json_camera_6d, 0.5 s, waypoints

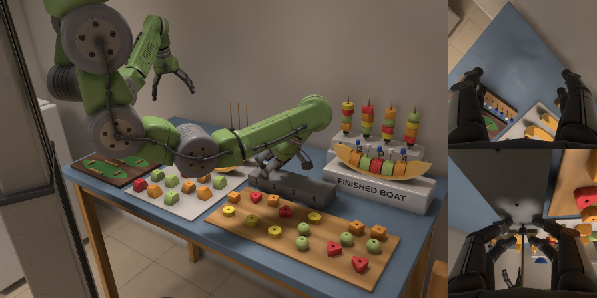R 128 47 1092, -34 53 78, -72 38 -58, 31, tips 18 -23 147, 18 24 145, -18 18 144, -18 -18 144. L -195 -219 1454, 16 80 58, 98 -19 -1, 126, tips 18 74 147, 18 -74 147, -18 -74 147, -18 74 147. Base. Camera 583, -8 -90 -43
{"right": {"position": [0.128, 0.047, 1.092], "rotation": [0.604, 0.757, -0.247, -0.719, 0.384, -0.580], "gripper": 0.031, "thumb": [0.018, -0.023, 0.147], "index": [0.018, 0.024, 0.145], "middle": [-0.018, 0.018, 0.144], "ring": [-0.018, -0.018, 0.144]}, "left": {"position": [-0.195, -0.219, 1.454], "rotation": [-0.102, -0.576, 0.811, 0.982, -0.191, -0.012], "gripper": 0.126, "thumb": [0.018, 0.074, 0.147], "index": [0.018, -0.074, 0.147], "middle": [-0.018, -0.074, 0.147], "ring": [-0.018, 0.074, 0.147]}, "base": [0.000, 0.000, 0.000]}

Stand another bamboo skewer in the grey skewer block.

{"right": {"position": [0.136, 0.039, 1.075], "rotation": [0.603, 0.758, -0.246, -0.719, 0.383, -0.580], "gripper": 0.032, "thumb": [0.018, -0.023, 0.147], "index": [0.018, 0.024, 0.147], "middle": [-0.018, 0.022, 0.146], "ring": [-0.018, -0.023, 0.146]}, "left": {"position": [-0.194, -0.219, 1.455], "rotation": [-0.102, -0.575, 0.811, 0.982, -0.191, -0.012], "gripper": 0.126, "thumb": [0.018, 0.074, 0.147], "index": [0.018, -0.074, 0.147], "middle": [-0.018, -0.074, 0.147], "ring": [-0.018, 0.074, 0.147]}, "base": [0.000, 0.000, 0.000]}
